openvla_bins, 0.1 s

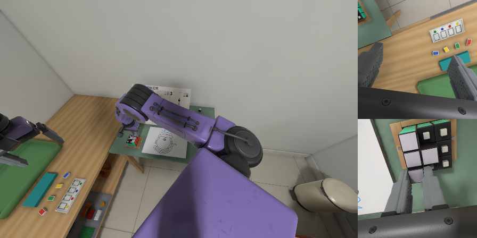R -294 102 808, 0 61 79, -99 -11 8, 20. L -456 104 397, 0 61 79, -64 61 -47, 94. Base. Head -50 52. Camera 1530, 0 -61 -79

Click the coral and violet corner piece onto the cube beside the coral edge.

128 129 130 128 128 128 1 128 128 128 128 128 128 255 128 128 128 128 128
